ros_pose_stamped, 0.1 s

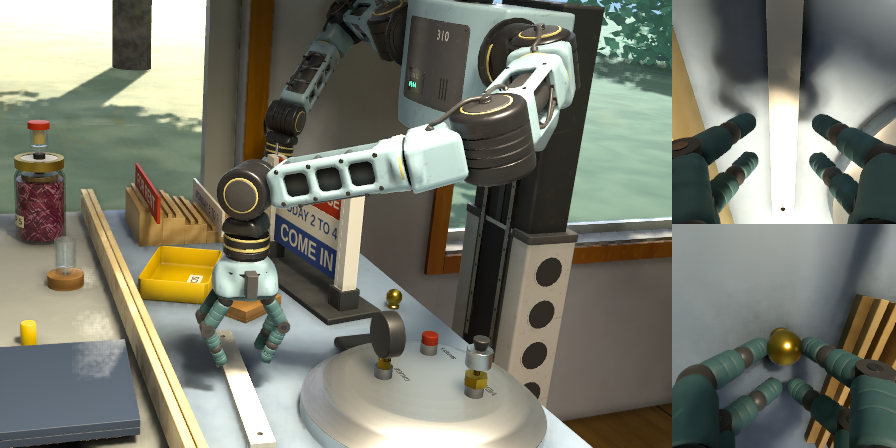R 271 -375 24, 17 5 -98, 96 22 18, 23, tips 18 -19 131, 19 20 131, -19 10 128, -19 -9 128. L 518 270 59, 0 0 -100, -99 10 0, 43, tips 18 30 131, 19 -30 131, -19 -30 131, -19 30 131. Base. Camera 826 1220 556, -39 -87 -30, -92 39 8
right_pose: {position: {x: 0.2714, y: -0.3753, z: 0.0242}, orientation: {x: 0.618, y: 0.781, z: 0.071, w: 0.053}}
right_gripper: {position: 0.0231}
right_thumb: {thumb_x: 0.0182, thumb_y: -0.0190, thumb_z: 0.1311}
right_index: {index_x: 0.0186, index_y: 0.0203, index_z: 0.1312}
right_middle: {middle_x: -0.0186, middle_y: 0.0096, middle_z: 0.1285}
right_ring: {ring_x: -0.0186, ring_y: -0.0093, ring_z: 0.1284}
left_pose: {position: {x: 0.5178, y: 0.2701, z: 0.0586}, orientation: {x: 0.670, y: -0.743, z: 0.001, w: 0.001}}
left_gripper: {position: 0.0432}
left_thumb: {thumb_x: 0.0182, thumb_y: 0.0296, thumb_z: 0.1307}
left_index: {index_x: 0.0186, index_y: -0.0298, index_z: 0.1310}
left_middle: {middle_x: -0.0186, middle_y: -0.0301, middle_z: 0.1314}
left_ring: {ring_x: -0.0186, ring_y: 0.0301, ring_z: 0.1311}
base: {forward: 0.0000, left: 0.0000, turn_left: 0.000}

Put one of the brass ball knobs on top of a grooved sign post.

right_pose: {position: {x: 0.2713, y: -0.3753, z: 0.0242}, orientation: {x: 0.618, y: 0.781, z: 0.072, w: 0.053}}
right_gripper: {position: 0.0248}
right_thumb: {thumb_x: 0.0182, thumb_y: -0.0210, thumb_z: 0.1311}
right_index: {index_x: 0.0186, index_y: 0.0224, index_z: 0.1312}
right_middle: {middle_x: -0.0186, middle_y: 0.0106, middle_z: 0.1275}
right_ring: {ring_x: -0.0186, ring_y: -0.0113, ring_z: 0.1284}
left_pose: {position: {x: 0.5179, y: 0.2699, z: 0.0587}, orientation: {x: 0.669, y: -0.743, z: 0.001, w: 0.001}}
left_gripper: {position: 0.0435}
left_thumb: {thumb_x: 0.0182, thumb_y: 0.0302, thumb_z: 0.1306}
left_index: {index_x: 0.0186, index_y: -0.0300, index_z: 0.1310}
left_middle: {middle_x: -0.0186, middle_y: -0.0301, middle_z: 0.1315}
left_ring: {ring_x: -0.0186, ring_y: 0.0308, ring_z: 0.1307}
base: {forward: 0.0000, left: -0.0001, turn_left: 0.000}
